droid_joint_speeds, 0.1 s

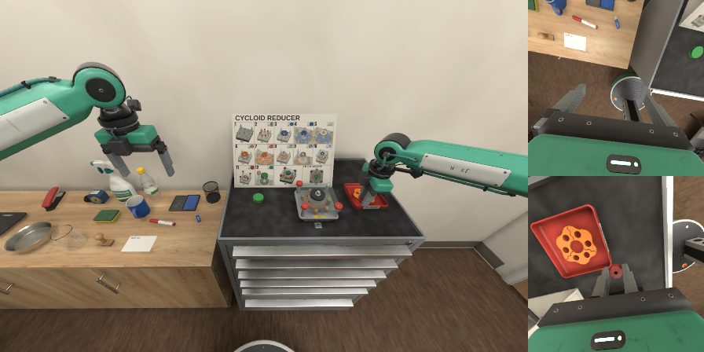R joints 104 62 -110 107 -86 80 -41, 556 -357 67, 0 1 -100, -100 10 0, 23. L joints 102 59 -80 112 104 -106 55, 510 305 237, 0 0 -100, 0 -100 0, 110. Torso joints 689. Base. Camera 140 -1 529, 76 -1 -65, -1 -100 0

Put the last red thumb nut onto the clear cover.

[0.01, -0.31, 0.12, -0.16, 0.11, 0.06, -1.81, 0.89, -0.03, 0.02, -0.01, 0.02, -0.02, 0.03, 0.00, 0.00, 0.017, 0.000, 0.000, 0.00]
